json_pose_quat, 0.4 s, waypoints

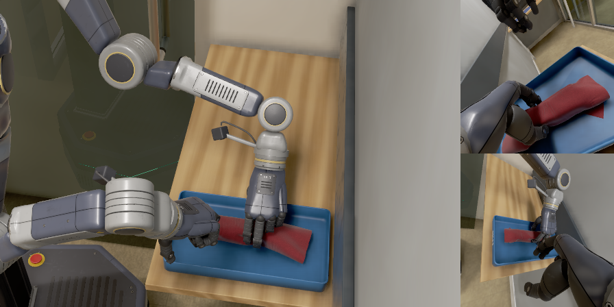R 378 -266 150, 0 0 -100, 73 68 0, 55, tips 15 12 124, 24 81 125, 7 82 125, -10 40 66, -22 39 60. L 506 -149 31, -1 -7 -100, 16 98 -7, 33, tips 14 -18 125, 24 -66 126, 6 -67 125, -10 -43 56, -22 -42 51. Base. Camera 400 -909 1029, 5 70 -71, 100 -3 4
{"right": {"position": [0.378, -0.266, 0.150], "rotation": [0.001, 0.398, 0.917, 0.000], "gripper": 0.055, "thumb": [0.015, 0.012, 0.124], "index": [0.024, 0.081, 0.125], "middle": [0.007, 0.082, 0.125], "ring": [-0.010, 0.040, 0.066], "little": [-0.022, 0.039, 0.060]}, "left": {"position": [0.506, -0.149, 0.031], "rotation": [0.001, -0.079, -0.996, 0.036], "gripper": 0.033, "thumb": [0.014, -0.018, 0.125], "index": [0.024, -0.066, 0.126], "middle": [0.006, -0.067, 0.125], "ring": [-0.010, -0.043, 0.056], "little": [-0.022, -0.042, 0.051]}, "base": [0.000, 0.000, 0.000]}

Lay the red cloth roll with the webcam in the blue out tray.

{"right": {"gripper": 0.054, "index": [0.023, 0.081, 0.125], "little": [-0.021, 0.039, 0.059]}, "left": {"position": [0.507, -0.141, 0.027], "rotation": [0.001, -0.081, -0.996, 0.035], "gripper": 0.019, "thumb": [0.016, -0.046, 0.118], "index": [0.022, -0.051, 0.121], "middle": [0.006, -0.057, 0.121]}}
